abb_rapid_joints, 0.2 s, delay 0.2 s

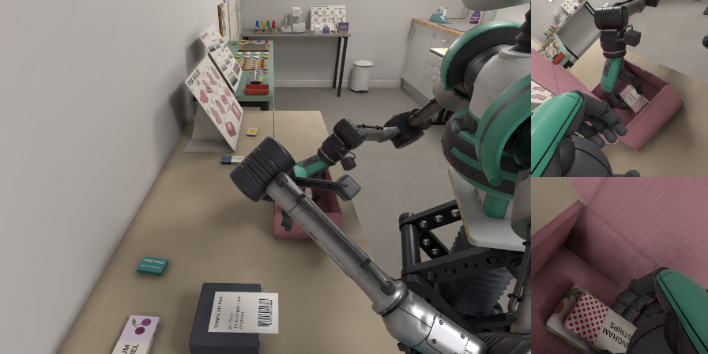R joints 32 28 -53 121 13 -83 43, 424 -16 35, -1 0 -100, 95 30 -1, 40, tips 15 17 124, 21 72 126, 5 72 125, -12 71 122, -27 69 109. L joints 24 59 -5 114 108 -89 -55, 398 231 190, 1 -17 -98, -3 98 -17, 39, tips 15 -20 124, 21 -74 125, 4 -74 125, -13 -75 121, -27 -77 110. Torso joints 241. Base. Camera 303 669 560, 27 -79 -55, -95 -32 0
T_ROB_R: MoveAbsJ [32.1,28.3,-53.1,121.3,13.2,-83.4,43.4], vmax, fine, tool0;
T_ROB_R: g_MoveTo 40.0;
T_ROB_R: Set_thumb [15.1,16.7,124.4];
T_ROB_R: Set_index [21.3,71.5,125.7];
T_ROB_R: Set_middle [4.7,71.8,125.1];
T_ROB_R: Set_ring [-12.2,71.3,121.8];
T_ROB_R: Set_little [-27.2,68.7,109.5];
T_ROB_L: MoveAbsJ [24.4,59.0,-4.6,113.7,107.5,-88.6,-55.1], vmax, fine, tool0;
T_ROB_L: g_MoveTo 39.4;
T_ROB_L: Set_thumb [14.9,-19.6,124.3];
T_ROB_L: Set_index [21.2,-74.3,125.2];
T_ROB_L: Set_middle [4.5,-73.8,125.3];
T_ROB_L: Set_ring [-12.7,-74.6,121.4];
T_ROB_L: Set_little [-27.4,-77.0,109.5];
Set_torso [241.0];
Set_base [0.0,0.0,0.0];

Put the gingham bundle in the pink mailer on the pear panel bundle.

T_ROB_R: MoveAbsJ [32.1,28.1,-53.2,121.2,13.0,-83.4,43.4], vmax, fine, tool0;
T_ROB_R: g_MoveTo 25.4;
T_ROB_R: Set_thumb [15.6,26.2,123.4];
T_ROB_R: Set_index [20.8,66.0,124.7];
T_ROB_R: Set_middle [4.7,69.8,124.6];
T_ROB_R: Set_ring [-12.2,69.8,121.3];
T_ROB_R: Set_little [-27.2,68.5,109.4];
T_ROB_L: MoveAbsJ [19.8,61.2,-0.1,113.5,107.0,-86.1,-53.3], vmax, fine, tool0;
T_ROB_L: g_MoveTo 46.8;
T_ROB_L: Set_thumb [14.9,-13.6,124.3];
T_ROB_L: Set_index [21.2,-79.8,125.2];
T_ROB_L: Set_middle [4.4,-79.8,125.3];
T_ROB_L: Set_ring [-12.7,-80.6,121.4];
T_ROB_L: Set_little [-27.4,-82.5,109.5];
Set_base [0.0,0.2,0.0];
